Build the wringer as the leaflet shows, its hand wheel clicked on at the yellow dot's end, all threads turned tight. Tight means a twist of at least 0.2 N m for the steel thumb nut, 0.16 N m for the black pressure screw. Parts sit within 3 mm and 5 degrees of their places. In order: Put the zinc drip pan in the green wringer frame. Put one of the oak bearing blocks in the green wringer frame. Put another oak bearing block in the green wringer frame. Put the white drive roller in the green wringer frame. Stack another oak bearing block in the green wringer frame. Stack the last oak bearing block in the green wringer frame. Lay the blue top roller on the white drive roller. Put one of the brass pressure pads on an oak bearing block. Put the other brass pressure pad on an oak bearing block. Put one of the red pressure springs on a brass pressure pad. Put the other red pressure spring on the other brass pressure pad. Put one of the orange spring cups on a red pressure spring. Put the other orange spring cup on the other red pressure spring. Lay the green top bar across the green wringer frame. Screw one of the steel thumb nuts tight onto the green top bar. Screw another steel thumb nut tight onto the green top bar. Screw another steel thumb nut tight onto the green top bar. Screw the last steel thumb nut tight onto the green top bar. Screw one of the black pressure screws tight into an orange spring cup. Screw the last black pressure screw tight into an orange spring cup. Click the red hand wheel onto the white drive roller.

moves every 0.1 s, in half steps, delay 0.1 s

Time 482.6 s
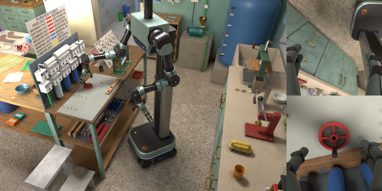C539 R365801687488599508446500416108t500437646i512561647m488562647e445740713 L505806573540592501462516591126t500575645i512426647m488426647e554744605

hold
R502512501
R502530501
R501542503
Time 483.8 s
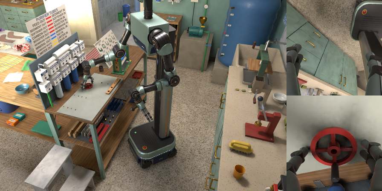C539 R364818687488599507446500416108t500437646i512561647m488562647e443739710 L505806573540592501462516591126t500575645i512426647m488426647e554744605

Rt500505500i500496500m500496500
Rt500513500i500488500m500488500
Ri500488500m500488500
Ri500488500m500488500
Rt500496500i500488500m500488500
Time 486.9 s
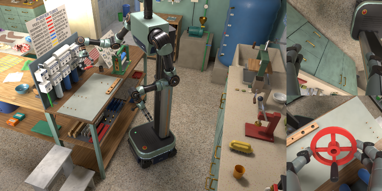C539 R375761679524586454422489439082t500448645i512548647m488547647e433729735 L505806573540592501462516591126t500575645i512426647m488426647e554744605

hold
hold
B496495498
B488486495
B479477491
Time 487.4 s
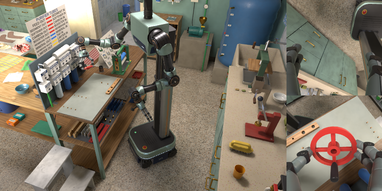C539 R375761680524586454422489439082t500448645i512548647m488547647e433729735 L504806574540592501462515591126t500575645i512426647m488426647e554743606

B472469488
B466462486
B461456484
B458453482
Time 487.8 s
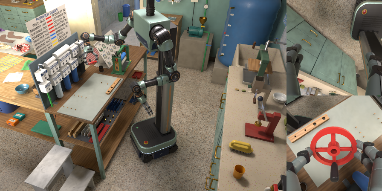C539 R382761705522586453419489442082t500448645i512548647m488547647e441729755 L507806594540592499465516593126t500575645i512426647m488426647e557743621

B456452481
B458454482
B461457484
B465462486
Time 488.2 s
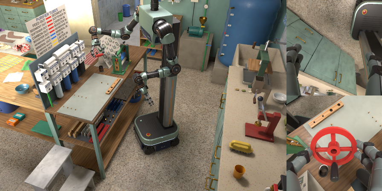C539 R392761740519585452416489446082t500448645i512548647m488547647e453729786 L511805622540592497471516594126t500575645i512426647m488426647e562743646

B471468488
B479476490
B487485494
B494493497
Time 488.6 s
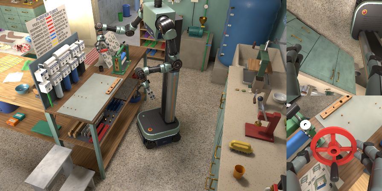C539 R399761761518585451414489449082t500448645i512548647m488547647e463729806 L514805639539592495474516595126t500575645i512426647m488426647e566744662

B496494498
B491486495
B483475492
B476465488
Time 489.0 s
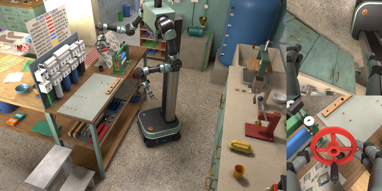C539 R400761765517586452414490450082t500448645i512548647m488547647e466729812 L514807642540592496475515596126t500575645i512426647m488426647e567744667

B470457485
B466451483
B464448482
B464447482
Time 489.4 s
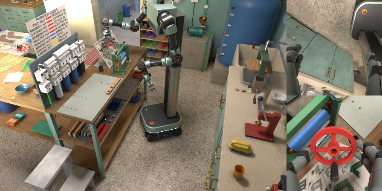C539 R410761797515586450412489454082t500448645i512548647m488547647e476729837 L518805669539592493479516597126t500575645i512426647m488426647e571743687

B465449483
B467451483
B471458485
B475464487
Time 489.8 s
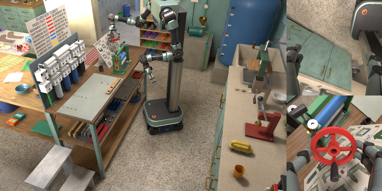C539 R421761829512586450409489459082t500448645i512548647m488547647e489729865 L521806695539592491485516597126t500575645i512426647m488426647e576744711

B481473490
B488482494
R499496490 B496493498
hold
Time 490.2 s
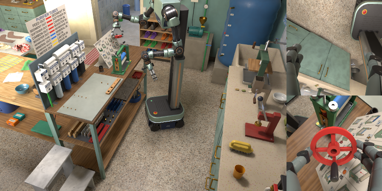C539 R427761845511585449408489461082t500448645i512548647m488547647e497729881 L525805709538592490487516598126t500575645i512426647m488426647e580744725

hold
hold
hold
hold
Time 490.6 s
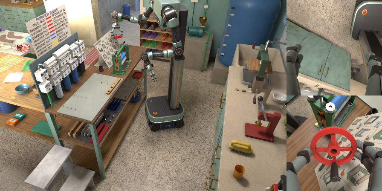C539 R426761842511586450408489461082t500448645i512548647m488547647e497729881 L523806706539592491487516598126t500575645i512426647m488426647e579744725

hold
hold
hold
hold
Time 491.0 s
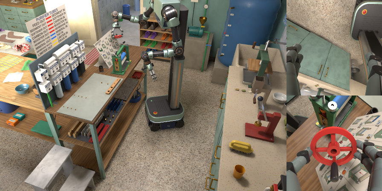C539 R427761844511586449408489461082t500448645i512548647m488547647e497729882 L524806708539592490487516598126t500575645i512426647m488426647e580743725

R509508497496504499500
R519524496488510499500
R529542496479518498500
R537556491472524496500
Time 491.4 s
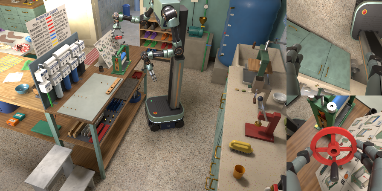C539 R428765842509582444407487467082t500448645i512548647m488547647e500730884 L524806707539592490487516598126t500575645i512426647m488426647e580744725

R539566488469524496500
R542570487467524495500
R543572486466524494500
R538570487466524494500
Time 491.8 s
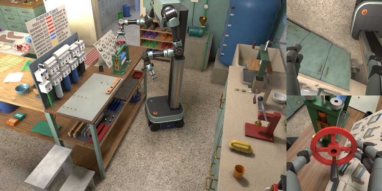C539 R437779839500567425402486487082t500448645i512548647m488547647e514733890 L524806707539592490487516598126t500575645i512426647m488426647e580744725

R538568487466522494500
R538564487466520494500
R536560486464520496500
R534560484463520494500
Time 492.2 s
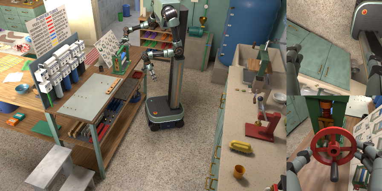C539 R444794836489545411401490507082t500448645i512548647m488547647e523736887 L524806707539592490487516598126t500575645i512426647m488426647e579744725

R532554485466516494500
R531552487467514495500
R524540489475512498500
R517526492482508498500
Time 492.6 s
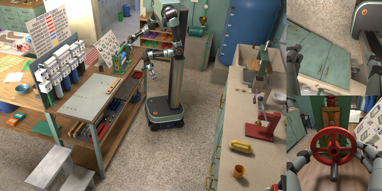C539 R450805833479522405402497521082t500448645i512548647m488547647e522740879 L524806707539592490487516598126t500575645i512426647m488426647e579744725

R512514496488506499500
R508506498
R506502499498500499500
hold
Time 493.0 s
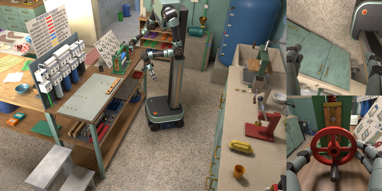C539 R452808832475515404403499525082t500448645i512548647m488547646e518741875 L524806707539592490487516598126t500575645i512426647m488426647e579744725

hold
hold
R497498486501500498500
R493498474
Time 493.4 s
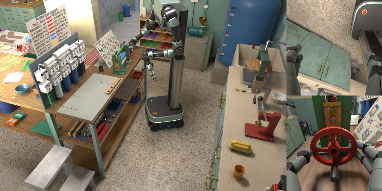C539 R452808832476515404403500524082t500448645i512548647m488547646e518741875 L524806707539592490487516598126t500575645i512426647m488426647e579744725

R493498471499500497500
R495498475
R496498481
R499498483
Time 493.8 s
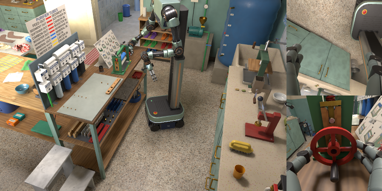C539 R450808827476515404403502524082t500448645i512547647m488547646e517741872 L524806707539592490487516598126t500575645i512426647m488426647e579744725

R499496487
hold
hold
hold
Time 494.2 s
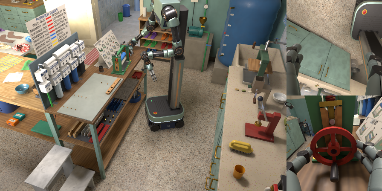C539 R450808824476515404403502524082t500448645i512547647m488547646e517742871 L524806707539592490487516598126t500575645i512426647m488426647e579744725

hold
hold
R502498501
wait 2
R499498490
R499498480
R498498474499498502500
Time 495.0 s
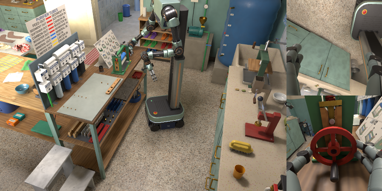C539 R449808824476515404403502524082t500448645i512547647m488547646e517742871 L524806707539592490487516598126t500575645i512426647m488426647e579744725

R498498474
R496498473
R495498468
Ri500471496m500472496
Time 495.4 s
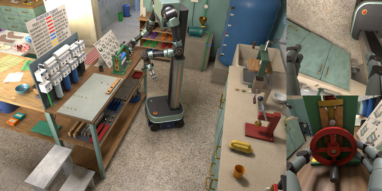C539 R449808822477514404403501524082t500447645i512547646m488546646e517742869 L524805708539592490487516598126t500575645i512426647m488426647e579744725

hold
hold
hold
R499496483
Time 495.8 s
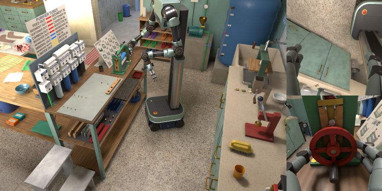C539 R449809821476515404403501524082t500447645i512547646m488546646e517742869 L524805708538592490487516598126t500575645i512426647m488426647e579744725

R503496492
R503496502
R505496511
R507496514
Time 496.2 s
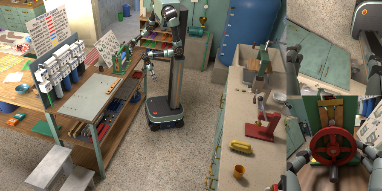C539 R449809822476514404403501524082t500447645i512547646m488546646e517742869 L524806707539592490487516598126t500575645i512426647m488426647e580744725

R508496517
hold
R506498509
hold
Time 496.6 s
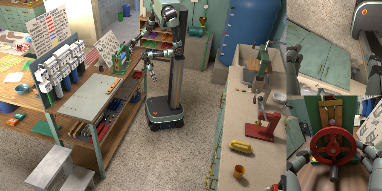C539 R449808823476514404403501524082t500447645i512547646m488546646e517742870 L524806707539592490487516598126t500575645i512426647m488426647e580744725

hold
R504496505
R503496499
R502496497
R502498494t500526498i500478498m500479498
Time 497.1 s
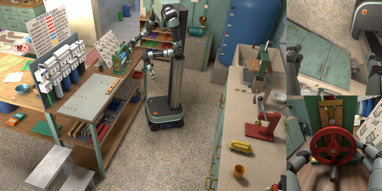C539 R449808823476514404403501524082t500447645i512547646m488546646e517742870 L524806707539592490487516598126t500575645i512426647m488426647e580744725

Rt500509500i500493500m500493500
Rt500499500i500501500m500501500
Rt500498500i500502500m500502500
Rt500497500i500503500m500503500
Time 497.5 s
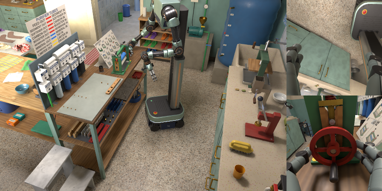C539 R449809823476514404403501524085t500445645i512548646m488547646e517742870 L524806707539592490487516598126t500575645i512426647m488426647e579744725

Rt500497500i500504500m500504500
Rt500490500i500512500m500513500
Rt500494500i500510500m500511500
Rt500497500i500507500
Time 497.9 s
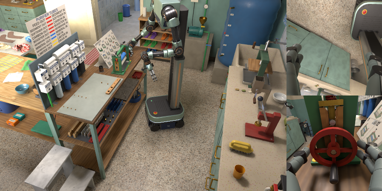C539 R449808822477514404403501524100t500439645i512556646m488556646e516742869 L524806707539592490487516598126t500575645i512426647m488426647e579744725

Rm500502500
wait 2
R503498502t500498500i500503500m500502500
R505498518m500503500
R512498537
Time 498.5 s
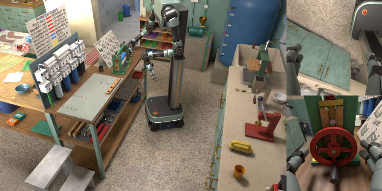C539 R449808822477514404403501523107t500437645i512561646m488561646e516742869 L524806707539592490487516598126t500575645i512426647m488426647e579744725

R516498559
R519494573
R519476573
R517456562
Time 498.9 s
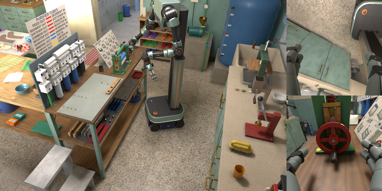C539 R452808836477514404403501524109t500436645i512563646m488563646e516740875 L524806707539592490487516598126t500575645i512426647m488426647e579744725

R512434539500500500500
R509418523
R507408514
R506400516
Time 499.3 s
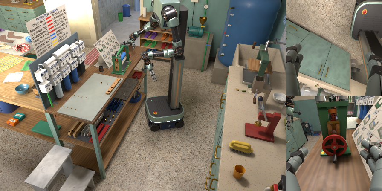C539 R455793844477515404403501523109t500436645i512563646m488563646e529737888 L524806707539592490487516598126t500575645i512426647m488426647e579744725

R505406518
R504418515
R505440511
R504462505
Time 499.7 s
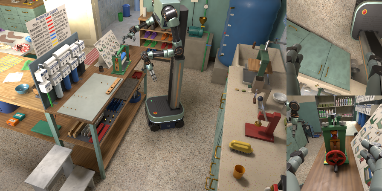C539 R455774847477515404403501523109t500436645i512563646m488563646e538728902 L524806707539592490487516598126t500575645i512426647m488426647e579744725

R502480501
hold
hold
hold
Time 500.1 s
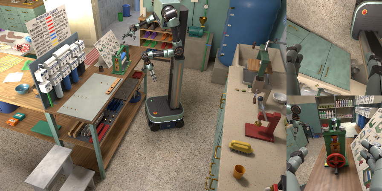C539 R456771848477515404403501524109t500436645i512563646m488563646e539724906 L524806707539592490487516598126t500575645i512426647m488426647e579744725

hold
hold
hold
hold
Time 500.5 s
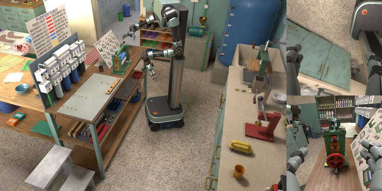C539 R456771848477515404403501524109t500436645i512563646m488563646e539724906 L524806707539592490487516598126t500575645i512426647m488426647e579744725

hold
hold
hold
hold
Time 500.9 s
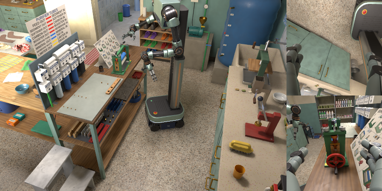C539 R455771848477515404403501524109t500436645i512563646m488563646e539724906 L524806707539592490487516598126t500575645i512426647m488426647e579744725

done
